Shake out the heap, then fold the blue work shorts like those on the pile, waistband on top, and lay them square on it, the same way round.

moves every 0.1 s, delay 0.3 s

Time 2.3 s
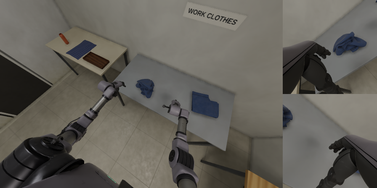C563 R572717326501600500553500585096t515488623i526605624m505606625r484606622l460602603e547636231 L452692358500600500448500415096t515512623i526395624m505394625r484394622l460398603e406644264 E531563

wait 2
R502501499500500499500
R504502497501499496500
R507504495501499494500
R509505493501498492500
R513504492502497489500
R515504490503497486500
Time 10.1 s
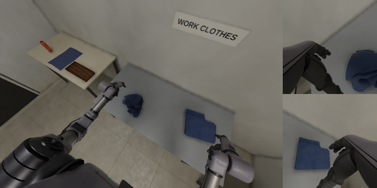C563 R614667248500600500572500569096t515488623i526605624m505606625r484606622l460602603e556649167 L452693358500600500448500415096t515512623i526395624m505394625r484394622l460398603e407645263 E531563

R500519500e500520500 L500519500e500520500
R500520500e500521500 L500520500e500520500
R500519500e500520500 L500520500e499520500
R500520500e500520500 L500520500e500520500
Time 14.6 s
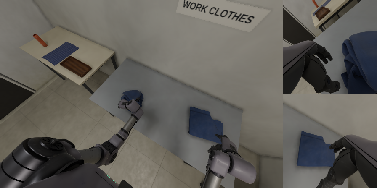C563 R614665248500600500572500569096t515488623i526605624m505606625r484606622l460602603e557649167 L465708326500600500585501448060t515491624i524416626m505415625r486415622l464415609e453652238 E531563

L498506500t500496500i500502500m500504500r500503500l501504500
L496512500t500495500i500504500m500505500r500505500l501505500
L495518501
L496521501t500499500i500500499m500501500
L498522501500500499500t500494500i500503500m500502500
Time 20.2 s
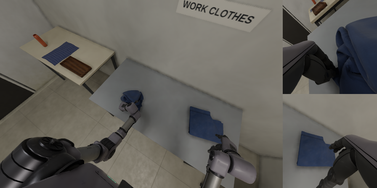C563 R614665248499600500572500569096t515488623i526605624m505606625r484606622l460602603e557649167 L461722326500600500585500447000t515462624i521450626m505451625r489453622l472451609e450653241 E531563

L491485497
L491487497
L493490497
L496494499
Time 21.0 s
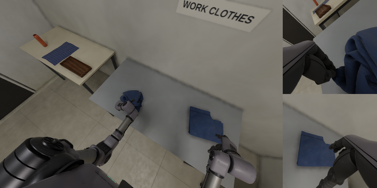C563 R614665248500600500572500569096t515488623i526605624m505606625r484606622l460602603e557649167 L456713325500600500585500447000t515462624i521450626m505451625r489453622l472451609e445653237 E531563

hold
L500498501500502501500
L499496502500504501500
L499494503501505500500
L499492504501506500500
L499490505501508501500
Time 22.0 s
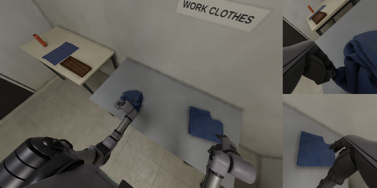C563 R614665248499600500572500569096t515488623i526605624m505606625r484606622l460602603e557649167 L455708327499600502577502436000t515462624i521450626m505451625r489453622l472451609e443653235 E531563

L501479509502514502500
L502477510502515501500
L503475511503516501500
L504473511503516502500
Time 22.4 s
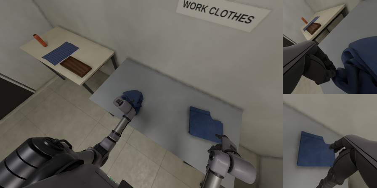C563 R614665248500600500572500569096t515488623i526605624m505606625r484606622l460602603e557649167 L455700331497600505563506422000t515462624i521450626m505451625r489453622l472451609e440654233 E531563

L505473511502515502500
L505472512502516501500
L505471512503516501500
L506470511504514501500
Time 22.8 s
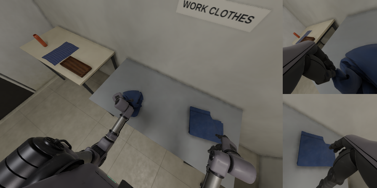C563 R614665248500600500572500569096t515488623i526605624m505606625r484606622l460602603e557649167 L457689336496599510542510410000t515462624i521450626m505451625r489453622l472451609e438654234 E531563

L508468511505514501500
L509466513506513500500
L510465513506512499500
L512463514507511499500
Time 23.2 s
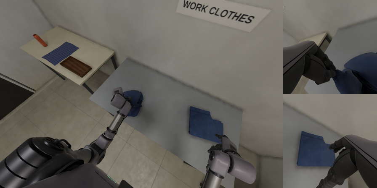C563 R614665248500600500572500569096t515488623i526605624m505606625r484606622l460602603e557649167 L460676341497599516521516404000t515462624i521450626m505451625r489453622l472451609e436654237 E531563

L514461515507510500500
L515459516507511500500
L516457517507511499500
L516457517507511499500
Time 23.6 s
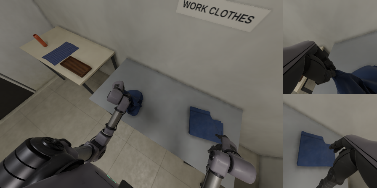C563 R614665248500600500572500569096t515488623i526605624m505606625r484606622l460602603e557649167 L465660347501597526505526403000t515462623i521450626m505451625r489453622l472451609e437654243 E531563

L516457516507511499500
L516455516508511499500
L516454515508511499500
L516456514507511499500
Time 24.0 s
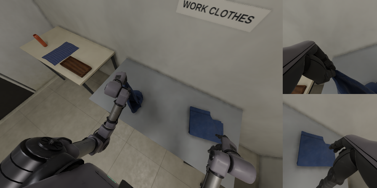C563 R614665248500600500572500569096t515488623i526605624m505606625r484606622l460602603e557649167 L473641355507593535489536407000t515462623i521450626m505451625r489453622l472451609e441652255 E531563

L515455513507511499500
L514457512507510499500
L514456511507509499500
L514456509506507498500
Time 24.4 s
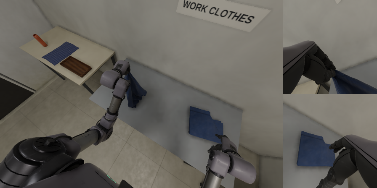C563 R614665248500600500572500569096t515488623i526605624m505606625r484606622l460602603e557649167 L480621361514589543474546415000t515462623i521450626m505451625r489453622l472451609e444648269 E531563

L513457508506505497500
L513457508506503496500
L514457508506503497500
L515456507506503497500
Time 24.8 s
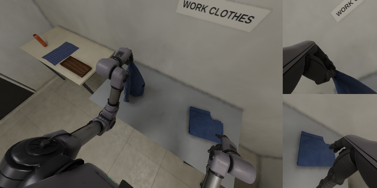C563 R614665248500600500572500569096t515488623i526605624m505606625r484606622l460602603e557649167 L486602366522584550467554423000t515462623i521450626m505451625r489453622l472451609e450641281 E531563

L514457507506503497500
L514456506506503497500
L514457505506503497500
L514457504506503497500
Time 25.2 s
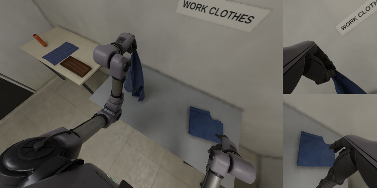C563 R614665248500600500572500569096t515488623i526605624m505606625r484606622l460602603e557649168 L492583369528578556466562429000t515462623i521450626m505451626r489453622l472451609e460632291 E531563

L513459504505503497500
L511462503505503497500
L511465502505503498500
L510469502505502498500
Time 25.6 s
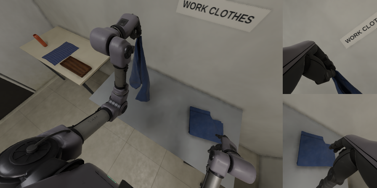C563 R614665248500600500572500569096t515488623i526605624m505606625r484606622l460602603e557649168 L499565371533572560466569436000t515462623i521450626m505451626r489453622l472451609e469621298 E531563

L509472502504502498500
L507476501503502498500
L506479500503501498500
L505483500503501499500
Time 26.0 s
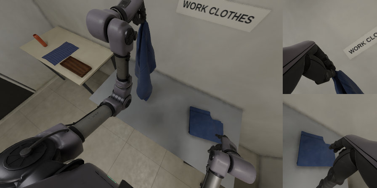C563 R614665248500600500572500569096t515488623i526605624m505606625r484606622l460602603e557649167 L503551372538567564466574442000t514462623i521450626m505451625r489453622l472451609e475612302 E531563

L504487500502501499500
L502492500
hold
hold
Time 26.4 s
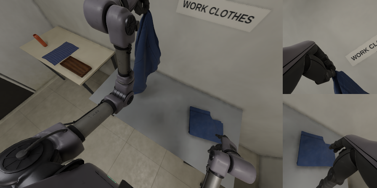C563 R614665248500600500572500569096t515488623i526605624m505606625r484606622l460602603e557649167 L505544373540565565466576445000t514462623i521450626m505451625r489453622l472451609e477607304 E531563

hold
hold
hold
hold
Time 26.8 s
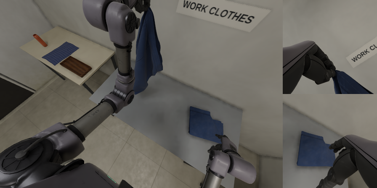C563 R614665248500600500572500569096t515488623i526605624m505606625r484606622l460602603e557649167 L506543373540564565466577445000t514462623i521450626m505451625r489453622l472451609e478607304 E531563

hold
hold
hold
hold
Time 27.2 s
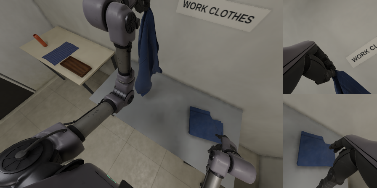C563 R614665248500600500572500569096t515488623i526605624m505606625r484606622l460602603e557649167 L506543373540564565466577445000t514462623i521450626m505451625r489453622l472451609e478607304 E531563

hold
hold
hold
hold
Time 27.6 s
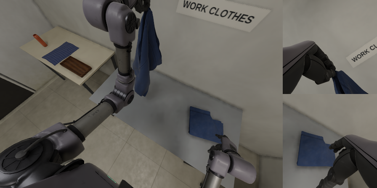C563 R614665248500600500572500569096t515488623i526605624m505606625r484606622l460602603e557649167 L506543373540564565466577445000t514462623i521450626m505451625r489453622l472451609e478607304 E531563

hold
hold
hold
hold
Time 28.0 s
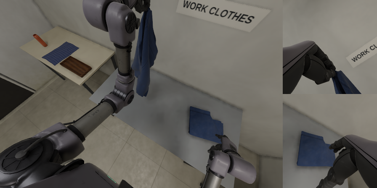C563 R614665248500600500572500569096t515488623i526605624m505606625r484606622l460602603e557649167 L506543373540564565466577445000t514462623i521450626m505451625r489453622l472451609e478607304 E531563

hold
hold
hold
hold
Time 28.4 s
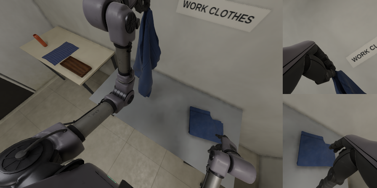C563 R614665248500600500572500569096t515488623i526605624m505606625r484606622l460602603e557649167 L506543373540564565466577445000t514462623i521450626m505451625r489453622l472451609e478607304 E531563

hold
hold
hold
hold
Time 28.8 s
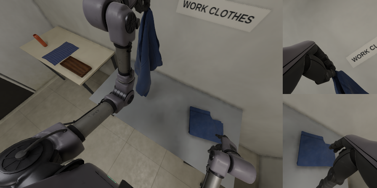C563 R614665248500600500572500569096t515488623i526605624m505606625r484606622l460602603e557649167 L506543373540564565466577445000t514462623i521450626m505451625r489453622l472451609e478607304 E531563

hold
hold
hold
hold
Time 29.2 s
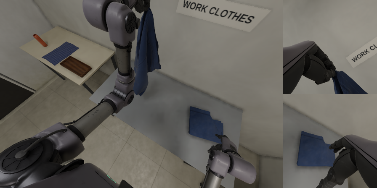C563 R614665248500600500572500569096t515488623i526605624m505606625r484606622l460602603e557649167 L506543373540564565466577445000t514462623i521450626m505451625r489453622l472451609e478607304 E531563

hold
hold
hold
hold
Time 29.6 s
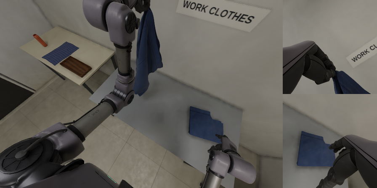C563 R614665248500600500572500569096t515488623i526605624m505606625r484606622l460602603e557649167 L506543373540564565466577445000t514462623i521450626m505451625r489453622l472451609e478607304 E531563

hold
hold
hold
hold
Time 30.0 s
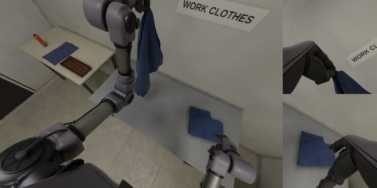C563 R614665248500600500572500569096t515488623i526605624m505606625r484606622l460602603e557649167 L506543373540564565466577445000t514462623i521450626m505451625r489453622l472451609e478607304 E531563

hold
hold
hold
hold
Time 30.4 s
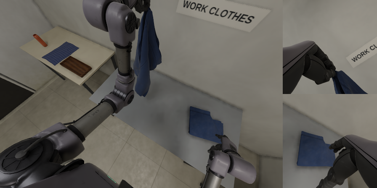C563 R614665248500600500572500569096t515488623i526605624m505606625r484606622l460602603e557649167 L506543373540564565466577445000t514462623i521450626m505451625r489453622l472451609e478607304 E531563

hold
hold
hold
hold
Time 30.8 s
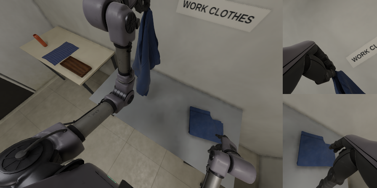C563 R614665248500600500572500569096t515488623i526605624m505606625r484606622l460602603e557649167 L506543373540564565466577445000t514462623i521450626m505451625r489453622l472451609e478607304 E531563

hold
hold
hold
hold
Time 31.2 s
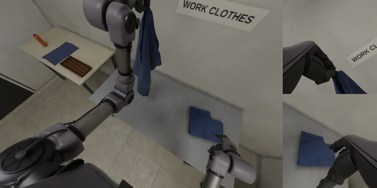C563 R614665248500600500572500569096t515488623i526605624m505606625r484606622l460602603e557649167 L506543373540564565466577445000t514462623i521450626m505451625r489453622l472451609e478607304 E531563

hold
hold
hold
hold
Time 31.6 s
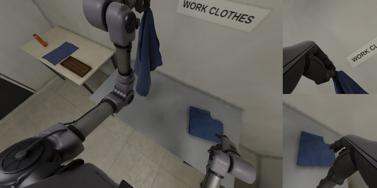C563 R614665248500600500572500569096t515488623i526605624m505606625r484606622l460602603e557649167 L506543373540564565466577445000t514462623i521450626m505451625r489453622l472451609e478607304 E531563

hold
hold
hold
hold
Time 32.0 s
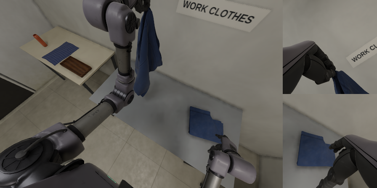C563 R614665248500600500572500569096t515488623i526605624m505606625r484606622l460602603e557649167 L506543373540564565466577445000t514462623i521450626m505451625r489453622l472451609e478607304 E531563

hold
hold
hold
hold
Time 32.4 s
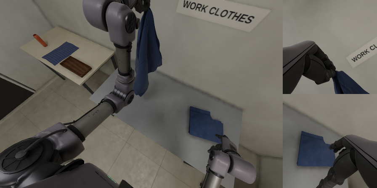C563 R614665248500600500572500569096t515488623i526605624m505606625r484606622l460602603e557649167 L506543373540564565466577445000t514462623i521450626m505451625r489453622l472451609e478607304 E531563

hold
hold
hold
hold
